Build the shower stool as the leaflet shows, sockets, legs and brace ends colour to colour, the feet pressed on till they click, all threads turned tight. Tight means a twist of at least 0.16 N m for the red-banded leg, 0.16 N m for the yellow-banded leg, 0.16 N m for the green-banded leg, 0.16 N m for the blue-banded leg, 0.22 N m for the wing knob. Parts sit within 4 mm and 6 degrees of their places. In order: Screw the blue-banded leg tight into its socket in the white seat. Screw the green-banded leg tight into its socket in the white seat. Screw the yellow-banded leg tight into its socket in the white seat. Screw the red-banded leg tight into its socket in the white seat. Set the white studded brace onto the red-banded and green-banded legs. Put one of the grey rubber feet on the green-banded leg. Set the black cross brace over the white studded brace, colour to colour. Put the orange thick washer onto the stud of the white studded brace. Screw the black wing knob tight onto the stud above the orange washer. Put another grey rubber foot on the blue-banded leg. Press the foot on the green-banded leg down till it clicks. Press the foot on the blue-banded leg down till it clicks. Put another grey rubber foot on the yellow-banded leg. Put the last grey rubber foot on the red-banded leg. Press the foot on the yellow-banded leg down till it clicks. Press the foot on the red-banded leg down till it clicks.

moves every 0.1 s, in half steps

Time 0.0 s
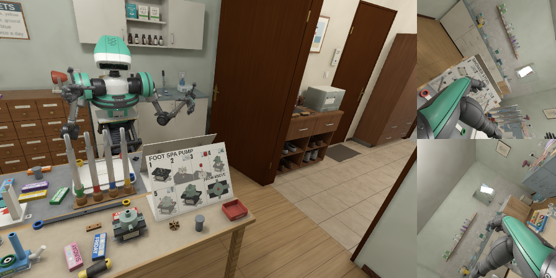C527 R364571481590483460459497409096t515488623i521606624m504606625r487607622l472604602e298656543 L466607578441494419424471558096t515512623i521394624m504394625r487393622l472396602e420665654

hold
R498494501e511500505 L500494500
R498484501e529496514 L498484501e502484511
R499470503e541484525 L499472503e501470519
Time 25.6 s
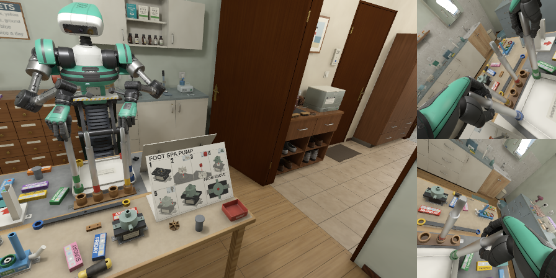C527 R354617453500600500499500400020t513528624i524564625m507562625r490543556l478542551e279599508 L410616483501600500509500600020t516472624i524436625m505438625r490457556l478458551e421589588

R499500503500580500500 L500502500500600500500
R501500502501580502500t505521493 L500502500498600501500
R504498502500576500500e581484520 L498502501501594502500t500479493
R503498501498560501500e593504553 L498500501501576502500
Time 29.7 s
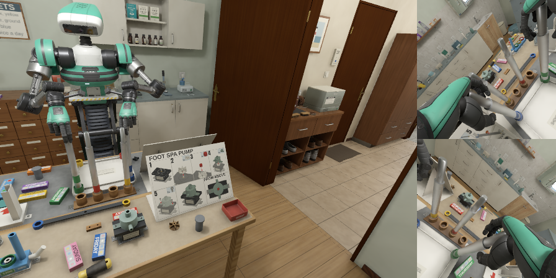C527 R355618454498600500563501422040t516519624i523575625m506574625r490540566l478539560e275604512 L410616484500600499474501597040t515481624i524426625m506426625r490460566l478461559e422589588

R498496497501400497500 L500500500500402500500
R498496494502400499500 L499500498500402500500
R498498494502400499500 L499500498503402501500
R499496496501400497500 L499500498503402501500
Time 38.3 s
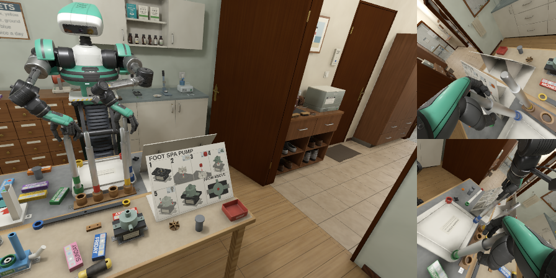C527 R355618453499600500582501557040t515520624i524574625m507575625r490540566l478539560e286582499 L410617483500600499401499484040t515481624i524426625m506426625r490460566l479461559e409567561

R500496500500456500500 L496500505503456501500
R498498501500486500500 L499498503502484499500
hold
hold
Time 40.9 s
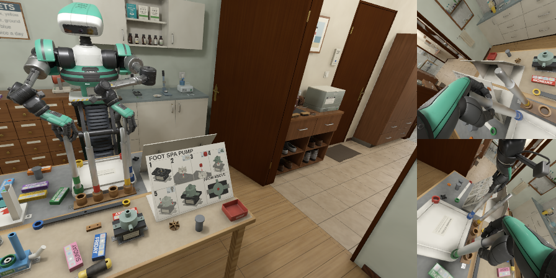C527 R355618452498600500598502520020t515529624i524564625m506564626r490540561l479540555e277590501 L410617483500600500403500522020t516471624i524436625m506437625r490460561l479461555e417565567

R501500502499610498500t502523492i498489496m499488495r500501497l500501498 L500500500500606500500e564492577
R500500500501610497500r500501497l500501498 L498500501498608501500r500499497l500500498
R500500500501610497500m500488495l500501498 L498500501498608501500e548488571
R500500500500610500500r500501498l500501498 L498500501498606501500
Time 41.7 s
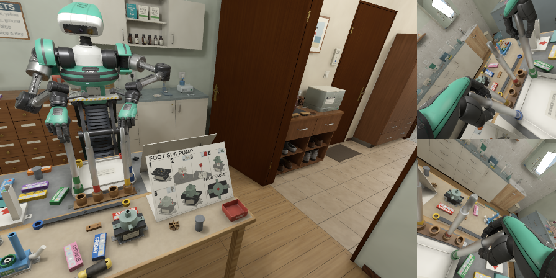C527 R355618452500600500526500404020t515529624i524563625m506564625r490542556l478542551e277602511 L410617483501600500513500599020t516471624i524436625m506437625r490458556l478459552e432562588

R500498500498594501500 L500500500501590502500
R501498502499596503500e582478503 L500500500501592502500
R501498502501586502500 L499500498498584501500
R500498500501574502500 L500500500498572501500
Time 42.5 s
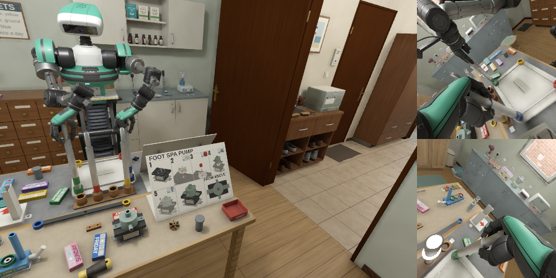C527 R355619452501600500426500432020t515529624i524563625m506564625r489543556l478542551e309595520 L410617483500600499593501538020t516471624i524436625m506437625r490457556l478458551e419566570

R498498504499552503500e573454530 L498500501501552497500t500485496i499509497m500508497
R501498504499548503500e557448517 L499500503502546499500t500483495i498510497
R501498504499530503500 L499500503500528500500
hold
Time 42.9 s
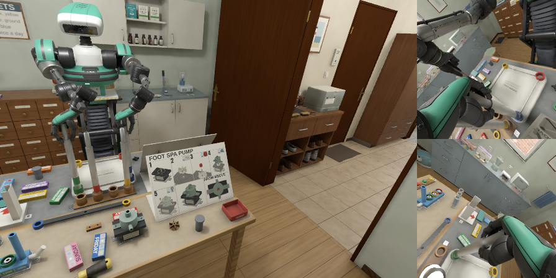C527 R355619452499600500409499458020t515529624i524564625m506564625r489543556l478542551e321586524 L410617483500600500600500508020t515472624i524436625m506437625r490457556l478458551e406562558

Lt501480494i498511497m500510496
Lt501482494i498510497m500509496
Lt501485496i499509498m500508497
hold
R499496503
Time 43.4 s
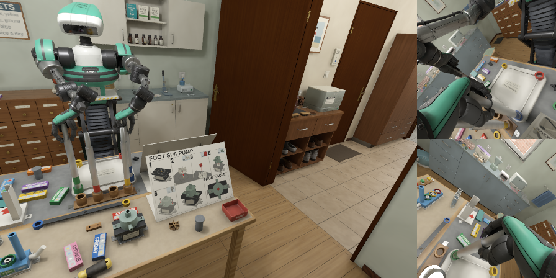C527 R355619452499600500409499459020t515529624i524564625m506564625r489543556l478542551e321586524 L410617483500600500600500508020t516472624i524436626m506437625r490457556l478458551e406562558

R499494503
hold
Lt501482495i498510497
Lt501480493i498511496m499509496
Rt503522493
Rt501511497i499495499m500494498 Lt500490498i499505499m500505499
Rt500499500i500501500m500500501 Lt500501500i500500501m501500500
Rm500501500 Lt500501500i500499500m501499500
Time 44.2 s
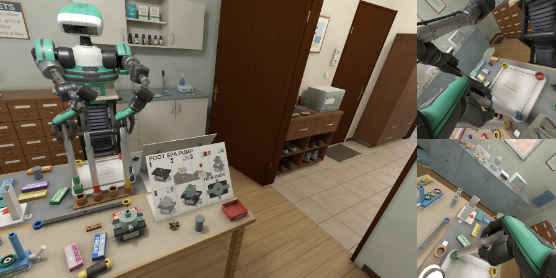C527 R355618452499600500409499459022t515528624i524565625m506565626r489543556l478542551e321586524 L410617483500600500600500508022t516472624i525435626m506436626r490457556l478458551e406562558

Rt500499500i500501500m500501499 Lt500502500i500499500m500498500
Rt500499500i500502500m500502499 Lt500502500i500498500m500498500
Rt500497500i500503500m500503500 Lt500503500i500497500m500497500
Rt500492500i500508500m500509500r500499502l500500502 Lt500508500i499490499m500491499r500501502l500501501
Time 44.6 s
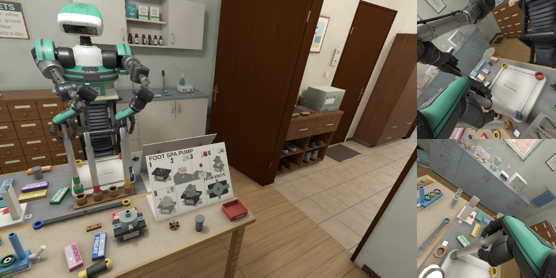C527 R355618453499600500409499459027t515526625i524567625m506567626r489543556l478542551e321586524 L410617483500600500600500508027t515475624i525433626m506433626r490457556l478458551e406562558

Rt500493500r500498506l501498505 Lt500506500i499492499r500502506l501502505
Rt500496500r500499504l501497504 Lm500495500r500501504l500501504
Rm500501500r501497504l501498504 Li500499500r500503504
Rr501498504l500500503 Lr500502504l500500502
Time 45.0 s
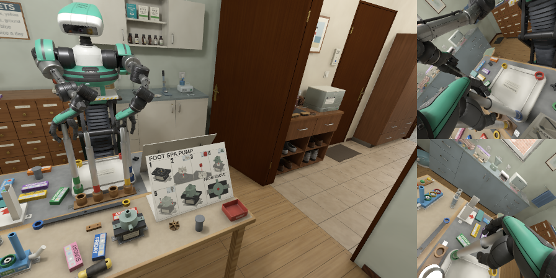C527 R355618453499600500409499459040t515519625i524574625m506575626r490541561l478539556e321586524 L410617483500600500600500508041t515481624i524425625m506425625r490459560l478460555e406562558

hold
R500500500500488500500r500500502l500500502 L502500499500488500500
R500500500500468500500r499501502e477536506 L502500499500470500500r500500502l501500502
R498500501500454500500e460550501 L501500502500454500500
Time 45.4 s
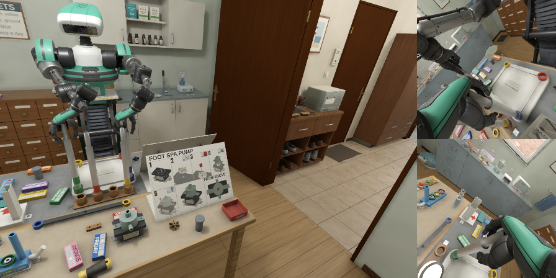C527 R355618452499600500411499454040t515519625i524574625m506575626r490539565l478539559e319589524 L410617483500600500599500514041t515481624i524425625m506425625r490461564l478460557e411563562

R499498503500450500500e449548493 L499498503500450500500r500499501
R501498502502440499500e436546483 L498498501500442500500r500499501l500500501
R499500498502420499500e408548468 L500500500500420500500e564502580
R497502499502404499500 L500500500498404501500l500501501
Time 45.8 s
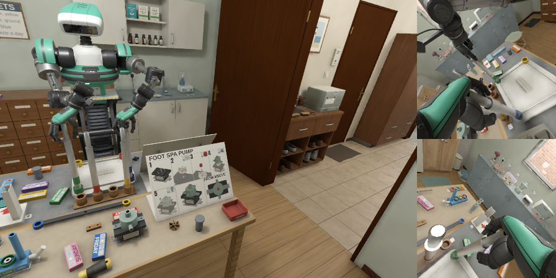C527 R355618452499600500443499418040t515519625i524574625m506574626r490540566l478539559e305599521 L410618483501600501582499558041t515481624i524425625m506425625r490460566l479460559e424566576

R498500501500402500500e404540480 L498496501498402501500
R501498502500406500500e400518466 L498496501498408501500
R500498500500410500500e399500457 L498496501498412501500
R497500499502412499500 L497498499498412501500e512486521
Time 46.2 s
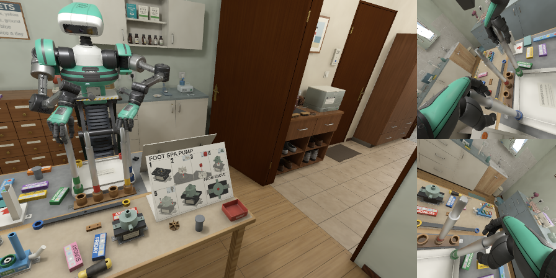C527 R355618453498600499508499400040t515519625i524574625m506574626r490540566l478539559e285604515 L410617483500600500529500596041t515481624i524425625m506425625r490460566l478461560e432561587

R499498498503412498500 L496500498500410500500
R498498497503408498500 L499502498500406500500
R498498497502402499500 L501498497500402500500
R498498497501398497500 L502498499500396500500
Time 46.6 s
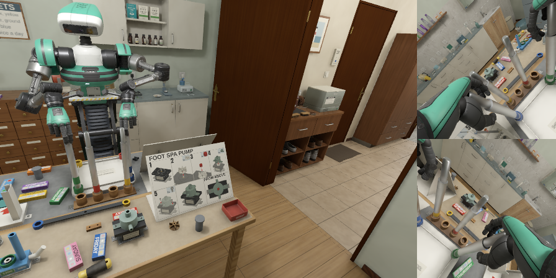C527 R355619453498600500567502426040t515519625i524574625m506574626r490540566l478539559e273603511 L410617483500600500465500594041t515481624i524425625m506425625r490460566l478461560e431561586

R499498496501394497500 L499500498500392500500e463504438
R498496494501394497500 L502500499500390500500
R499496496502392499500 L502500499502390499500
R499496496502392499500 L500502500503390501500e429508420
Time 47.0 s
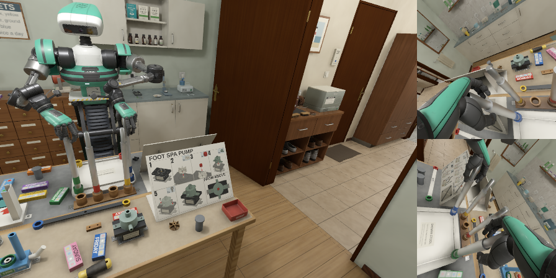C527 R355619453498600499599502483040t515519625i524574625m506574626r490540566l478539559e273595505 L410617483500600498415501552041t515481624i524425625m506425625r490460566l478461560e422563572

R501496497502392499500 L498500501503392501500
R502496499502396499500 L499498503503396501500
R501498502502406499500 L498502504503406501500
R499496503500440500500 L498502504503440501500
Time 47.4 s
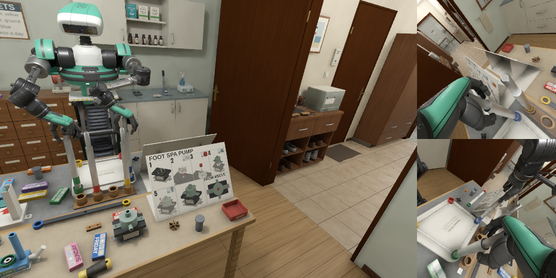C527 R355618453499600500584501555040t515519625i524574625m506574626r490540566l478539559e288580499 L410617482500600498402500481041t515481624i524425625m506425625r490460566l478461560e406565559

R498498501500476500500 L498500504503476501500
hold
hold
hold
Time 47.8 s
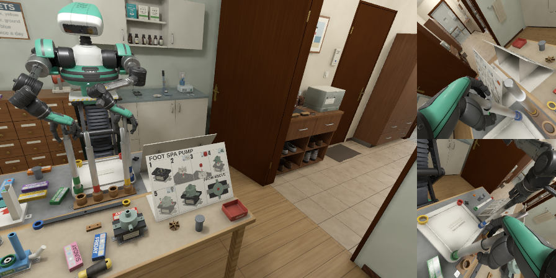C527 R355618453499600501572500569040t515519625i524574625m506574626r490540566l478539559e291576498 L410617483500600499407500463041t515481624i524425625m506425625r490460566l478461560e403565556

hold
R501502497
R501504497
hold
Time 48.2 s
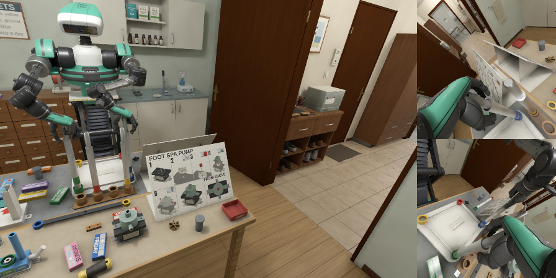C527 R355619452499600501572500569040t515519625i524574625m506574626r490540566l478539559e291576498 L410617483500600500407500463041t515481624i524425625m506425625r490460566l478461560e403565556

hold
hold
R499498498t500506500i500495500m500494500 L499500503t500495500i500505500m500505500
R498500497 L498500504
Rt500505500i500495500m500494500 Lt500495500i500505500m500505500
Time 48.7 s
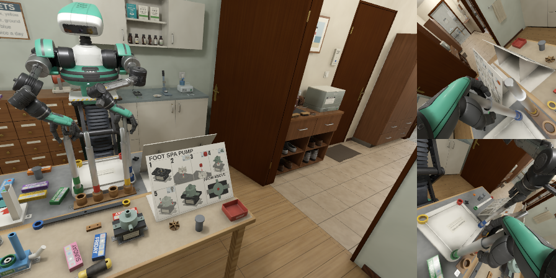C527 R355619452499600500572500569034t515522625i524572625m506571626r490540566l478539559e292576498 L410617483500600500407500463036t516479624i524428625m506428625r490460566l478461560e403565557

R500498500t500505500i500495500m500494500 L500500500t499496500i500505500m500505500
R501498502t500505500i500495500m500494500 Lt499496500i500505500m500505500
Rt500505500i500495500m500494500 Lt500496500i500505500m500505500
Rt499500500i500494500m500499499 Lt500496500i500505500m500505500
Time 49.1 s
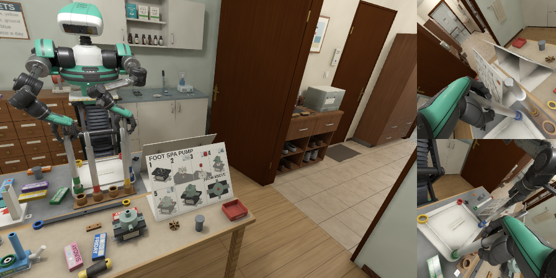C527 R355619452499600500572500569023t515527625i524565626m506565626r490540566l478539559e292576498 L410617483500600500407500463024t515474624i524435625m506435625r490460566l478461560e403565557

Rt500505498i499498499m500496498 Lt500501500i500505500m500501500
Rt501515496i499495498m500492497r500500498l501500499 Lt501494499i499502499m500502499r500500499
R499500498500506500500t502519495i498493498m499491497r500500497l501501497 L498500501502506499500t501485496i499505498m499506497r500500497l501499498
R499500498500538500500i499493498 L497500499499536498500t502477493i498509497m499510496e534490518
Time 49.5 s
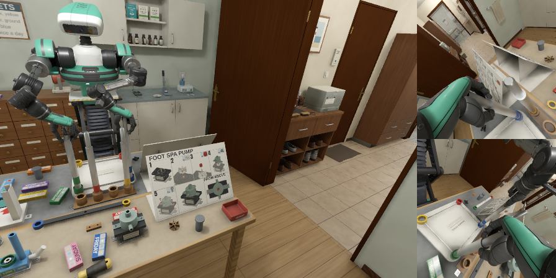C527 R355619452499600501575500566021t515529624i524564626m506564626r490540564l479540557e291576498 L410617483500600500406500467021t515472624i524436625m506436625r490460564l479461558e403565557

R500500500498572501500i499492498r500500497l501500498 L500498500499570498500t502477492i498511496m499511495r500500497l501500497
R499500503499594498500t501518494m500491496r500500497l500500498 L501498502500594500500i498512496m500512495r500500497l500500498
R499500503499604498500t502520494i498490497m500490496l500500498 L501498502501602502500r500500497l500500498
R501500502499608498500t502522492i498489496m500489495r500501497l500500498 L500498500500606500500t501478493m500511496r500500497l500500498
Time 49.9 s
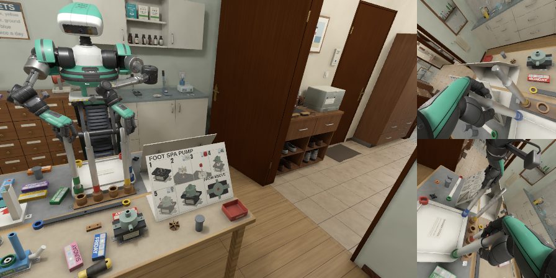C527 R355619452499600500600501505020t515529624i524564625m506563626r490540560l478540555e276591502 L410618483500600500405500532020t516471624i524436625m506436625r490460561l479460555e417563567

R501500502499610498500t503523492m500488495l500501498 L500498500500608500500r500500497l501499498e564486573
R501500502501610497500r500501497l500501498 L500498500500608500500
R501498502501608497500l500501498e501536531 L501500502500608500500t500478493r500499497l500499498
R503498501500606500500r500501498l500501498 L501500502499606503500
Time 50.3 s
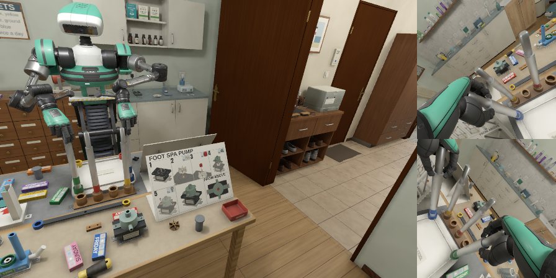C527 R355619452500600500575500434020t514529624i525564625m506563625r490541557l478541552e270600509 L409618483502600501454500589020t516471624i524436625m506436625r490459558l479459553e429561582

R503498501500606500500 L501500502499604503500
R503498501500602500500 L500500500499598503500r499499499l500499498e515490529
R501498502500594500500r500502499 L500500500498592501500
R500498500501590502500e565490504 L502500499500588500500
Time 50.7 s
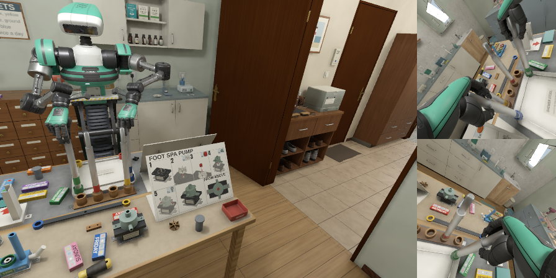C527 R355619452501600500516500401020t514529624i525564625m506563625r490543556l478542551e279604513 L410618483501600500520500598020t515471624i524436625m506436625r490458556l478458551e432560588

R503498501501590502500e558470485 L502500499500588500500r500498499
R503498501499590503500e558458478 L500500500500588500500
R500498500499582503500 L499500498499582503500
R500498500501572502500 L499500498501572502500
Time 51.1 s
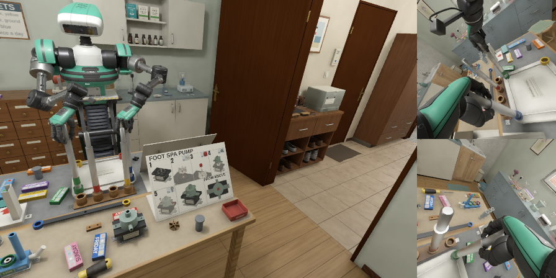C527 R355619452500600499458500409020t514529624i525564625m506563625r490543556l478542551e291598511 L410618483500600500571500570020t515471624i524436625m506436625r490457556l478458551e428564582

R500496500501564502500e571478520 L498500501500564500500
R501494497500562500500t505523492e592488547 L498500501499560498500
R500496500500560500500e602486562 L498500501500558500500
R498498504501558502500e595470554 L500500500502558499500
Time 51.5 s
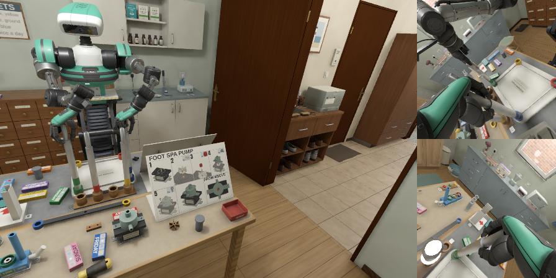C527 R355619451501600500427500432020t515529624i525564625m506563625r490543556l478542551e308595518 L410618483500600500592500540020t515471624i524436625m506436625r490457556l478458551e420565571

R499498506499556503500e580452536 L499500503502556499500
R501498504499548503500e558448519 L499500503501548497500
R501498504499526503500 L499500503499528498500
hold
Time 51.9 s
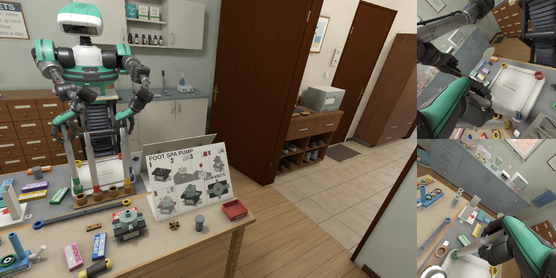C527 R355619452499600500409499458020t516529624i525564625m506563625r490543556l478542551e320586523 L410618483500600500600500508020t515471624i524437625m506436625r490457556l478458551e407562559

R499498503500502500500
R499498503
R499498503500500500500
Rt501514496i498493498m500493497 Lt500486496i499507498m500507497
Rt500502500i500499500m500499500 Lt500498500i500501500m500501500
Rt500499500i500501500m500501500 Lt500501500i500499500m500499500
Rt500499500i500501500m500501500 Lt500501500i500499500m500499500
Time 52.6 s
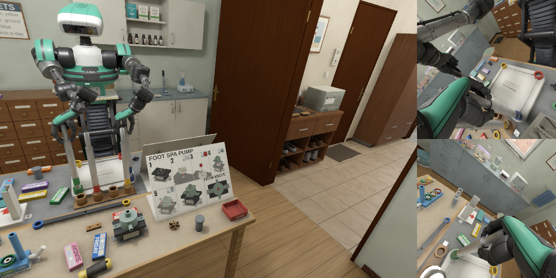C527 R355619452499600500409499459022t517528625i525565625m506564626r490543556l478542551e320586523 L410618483501600499600500508022t515473625i524436625m506436626r490457556l478458551e407562558

Rt500499500i500502500m500502500 Lt500501500i500498500m500498500
Rt500498500i500502500m500502500 Lt500502500i500498500m500498500
Rt499493500i500507500m500508500r500498502l500499502 Lt500507500i500493500m500492500r500502502l500501502
Rt499493500i499508500m500508500r500499504 Lt500507500i500492500m500492500r500501504l500501503
Ri499505500r500498507l501498505 Lr500502507l501502506
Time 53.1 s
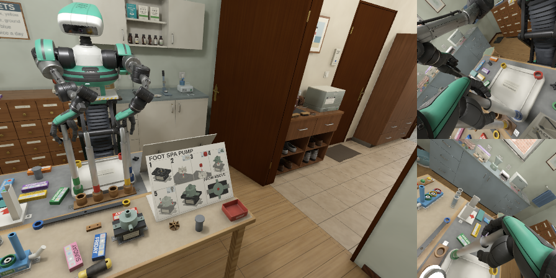C527 R355619452499600500409499459036t516521625i525573626m506572626r490542558l478541552e320586523 L410618483501600499600499508036t514479625i524428625m506427626r490458558l478459552e407562558

Rt499498500l501499503 Ll500501504
Rr500500503l501498503 Lr500500504l500500502
Rr500500502l501499503 Lr500500502l500500502
R500498500500492500500r500499503 L500498500500492500500r500500502
